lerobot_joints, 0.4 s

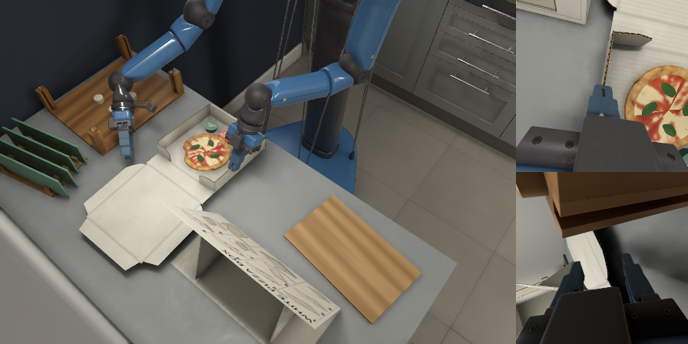R joints 15 29 46 65 -59 -5, 700 -199 57, 59 65 -48, -27 -40 -87, 57. L joints -22 1 102 -12 -75 24, 531 82 65, 51 1 -86, 3 -100 1, 2. Torso joints 738. Base. Camera 1037 616 1109, -42 -37 -83, -65 76 -1
{"right_j1.pos": 14.7, "right_j2.pos": 29.0, "right_j3.pos": 46.0, "right_j4.pos": 65.2, "right_j5.pos": -58.9, "right_j6.pos": -4.9, "right_grip.pos": 60, "left_j1.pos": -21.9, "left_j2.pos": 1.3, "left_j3.pos": 101.9, "left_j4.pos": -11.9, "left_j5.pos": -74.6, "left_j6.pos": 23.7, "left_grip.pos": 2, "t1.pos": 737.9, "forward.pos": 0.0, "left.pos": 0.0, "turn_left.pos": 0.0}

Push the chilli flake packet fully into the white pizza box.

{"right_j1.pos": 12.5, "right_j2.pos": 32.0, "right_j3.pos": 40.7, "right_j4.pos": 66.4, "right_j5.pos": -56.1, "right_j6.pos": -6.3, "right_grip.pos": 60, "left_j1.pos": -23.5, "left_j2.pos": -2.1, "left_j3.pos": 105.9, "left_j4.pos": -14.6, "left_j5.pos": -72.1, "left_j6.pos": 25.4, "left_grip.pos": 0, "t1.pos": 738.0, "forward.pos": -0.1, "left.pos": 0.0, "turn_left.pos": 0.0}
